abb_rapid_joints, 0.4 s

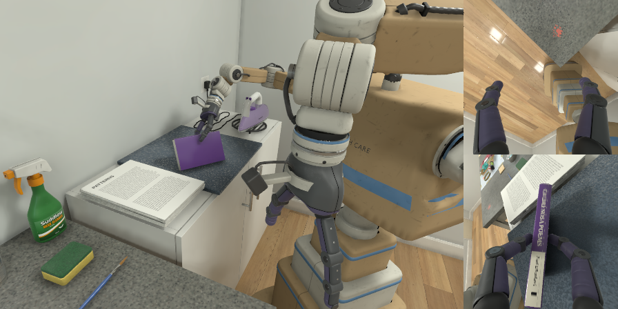R joints 128 97 -117 109 -54 24 -162, 402 -416 103, 52 55 -65, 23 -82 -52, 22, tips 0 -20 144, 0 18 146. L joints 147 11 -146 72 -72 61 -136, 454 279 243, 0 0 -100, 0 -100 0, 126, tips 0 75 146, 0 -74 147. Torso joints 388. Camera 655 513 533, -34 -82 -45, -93 36 5
T_ROB_R: MoveAbsJ [128.0,96.9,-117.5,108.9,-54.1,23.8,-162.0], vmax, fine, tool0;
T_ROB_R: g_MoveTo 21.8;
T_ROB_R: Set_thumb [0.0,-20.1,144.3];
T_ROB_R: Set_index [0.0,18.3,145.9];
T_ROB_L: MoveAbsJ [146.7,10.6,-146.2,71.9,-71.6,61.3,-135.8], vmax, fine, tool0;
T_ROB_L: g_MoveTo 126.1;
T_ROB_L: Set_thumb [0.0,74.5,146.0];
T_ROB_L: Set_index [0.0,-74.1,146.5];
Set_torso [387.6];

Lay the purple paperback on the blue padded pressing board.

T_ROB_R: MoveAbsJ [127.6,92.2,-116.6,105.7,-58.6,23.4,-162.0], vmax, fine, tool0;
T_ROB_R: g_MoveTo 58.2;
T_ROB_R: Set_thumb [0.0,-35.1,145.7];
T_ROB_R: Set_index [0.0,41.7,145.8];
T_ROB_L: MoveAbsJ [146.5,20.2,-131.2,87.5,-67.5,44.9,-122.3], vmax, fine, tool0;
